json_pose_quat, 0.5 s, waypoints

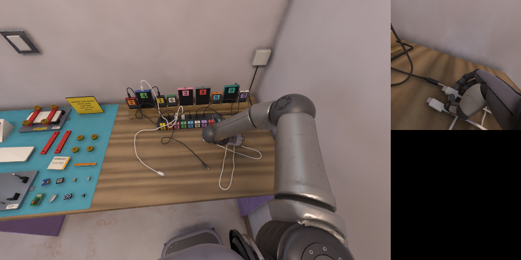R 481 -312 850, 40 -30 -86, -48 -87 8, 4, tips 15 26 91, 16 49 92, 6 36 58, -8 34 52. Base. Head -15 53. Camera 122 -20 1484, 58 -16 -80, -26 -97 0
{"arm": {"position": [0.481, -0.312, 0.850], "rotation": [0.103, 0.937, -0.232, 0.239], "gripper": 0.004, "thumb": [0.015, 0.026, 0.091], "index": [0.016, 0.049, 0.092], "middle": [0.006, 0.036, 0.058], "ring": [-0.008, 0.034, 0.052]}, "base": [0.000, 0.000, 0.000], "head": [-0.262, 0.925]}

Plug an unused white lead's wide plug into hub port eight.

{"arm": {"position": [0.482, -0.312, 0.875], "rotation": [0.105, 0.937, -0.231, 0.239], "gripper": 0.000, "thumb": [0.015, 0.036, 0.087], "index": [0.017, 0.039, 0.087], "middle": [0.006, 0.036, 0.054], "ring": [-0.008, 0.035, 0.048]}}
